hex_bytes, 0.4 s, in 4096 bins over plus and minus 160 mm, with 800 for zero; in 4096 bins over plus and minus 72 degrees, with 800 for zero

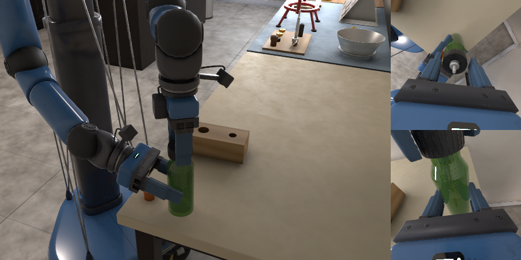R -21 505 580, 91 28 -30, -32 0 -95, 53. L -23 409 578, 0 100 0, 24 0 -97, 58. Base. Camera 1427, 1 54 84, 100 -2 0

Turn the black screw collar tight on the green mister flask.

8008008008008008008B87FD7FB7FD8017FD24562F800800800
